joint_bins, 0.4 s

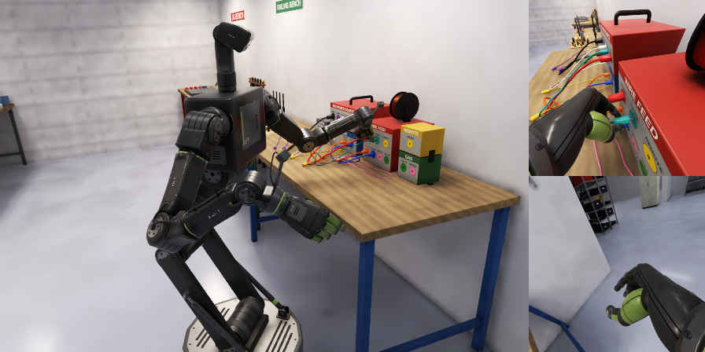R joints -6 42 27 121 60 -65 57, 457 -357 1021, 43 67 -61, 84 -55 -1, 19, tips 14 23 124, 15 71 125, 6 44 74, -10 40 66, -22 39 59. L joints 27 41 19 71 -20 -89 108, 420 734 947, 40 40 -82, 69 -72 -1, 2, tips 12 -36 124, 15 -61 126, 7 -45 63, -10 -43 55, -22 -42 51. Torso joints 449. Base. Camera 622 -1182 1457, -36 87 -34, 93 36 -5

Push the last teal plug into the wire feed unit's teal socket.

128 128 128 128 128 128 128 51 128 128 128 128 128 128 128 128 128 128 128 128 128 128 128 130 128 127 125 128 130 128 0 130 121 122 130 135 122 128 128 128 128 128 128 128 128 128 128 128 128 128
